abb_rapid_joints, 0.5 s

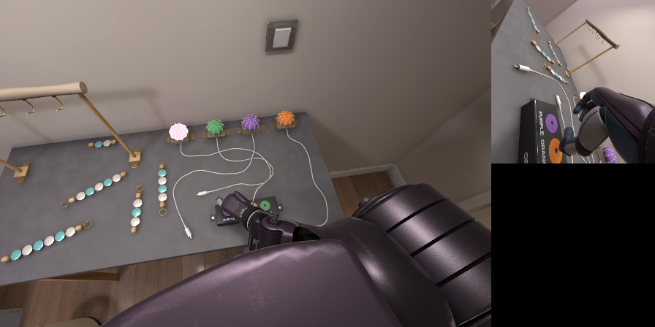R joints -16 34 -44 114 -38 -34 42, 321 -71 867, 42 -4 -90, 76 55 33, 16, tips 14 20 90, 14 59 92, 5 37 63, -8 34 55, -18 33 50. Torso joints 829. Base. Head -24 62. Camera 108 -29 1532, 44 -19 -88, -40 -91 0
MoveAbsJ [-16.0,33.7,-44.3,114.3,-37.7,-34.5,41.9], vmax, fine, tool0;
g_MoveTo 15.8;
Set_thumb [14.4,19.6,90.3];
Set_index [14.3,59.0,91.7];
Set_middle [4.5,37.0,63.0];
Set_ring [-8.1,33.6,55.1];
Set_little [-17.5,32.6,50.0];
Set_torso [829.4];
Set_base [0.0,0.0,0.0];
Set_head [-23.9,61.6];

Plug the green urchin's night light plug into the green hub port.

MoveAbsJ [-10.7,27.4,-42.1,111.3,-22.9,-40.2,47.2], vmax, fine, tool0;
g_MoveTo 15.7;
Set_thumb [14.4,19.4,90.3];
Set_index [14.2,58.9,91.6];
Set_middle [4.5,37.2,63.1];
Set_little [-17.3,32.6,50.1];
Set_base [0.0,0.2,0.0];
